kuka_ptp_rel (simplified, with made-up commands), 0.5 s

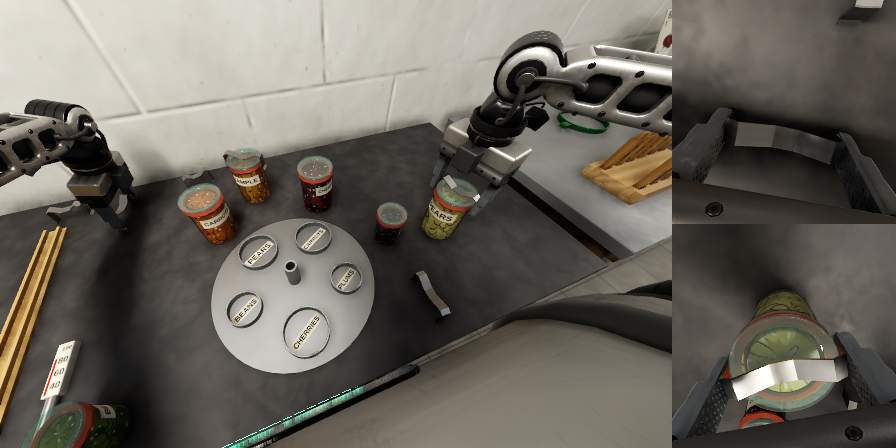R joints 98 85 -95 125 -88 91 115, 329 -348 115, 0 0 -100, -97 -25 0, 81. L joints 85 23 -100 36 -96 80 98, 618 313 25, 3 21 -98, 99 -13 1, 81. Torso joints 407. Base. Head -20 52. Camera 111 -27 423, 58 -21 -78, -34 -94 0

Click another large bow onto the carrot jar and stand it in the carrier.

R: PTP_REL {A1 0.38, A2 0.08, A3 0.58, A4 0.03, A5 0.58, A6 0.76, A7 -0.01}
R: GRIP(71.1)
L: PTP_REL {A1 1.29, A2 1.62, A3 -0.08, A4 3.97, A5 -0.17, A6 0.98, A7 1.12}
L: GRIP(71.1)
